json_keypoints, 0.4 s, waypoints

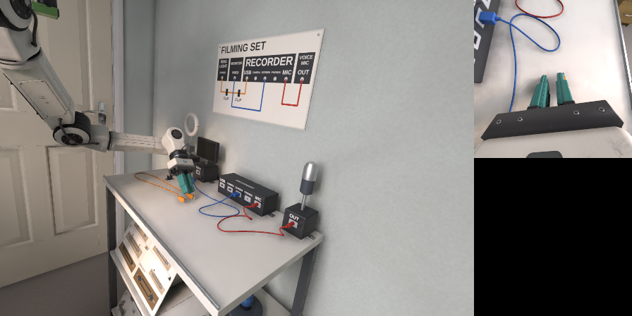R 789 -51 39, -5 -67 -75, -96 -16 21, 18. Base. Camera 354 -712 383, 69 68 -25, 72 -69 12
{"arm": {"points": [794.9, 28.9, 128.0, 807.1, -47.8, 34.6, 770.6, -54.0, 42.5]}, "base": [0.0, 0.0, 0.000]}

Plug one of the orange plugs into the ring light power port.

{"arm": {"points": [785.1, 27.1, 124.1, 818.0, -46.0, 32.7, 779.5, -52.5, 32.4]}, "base": [-0.1, -0.2, 0.000]}
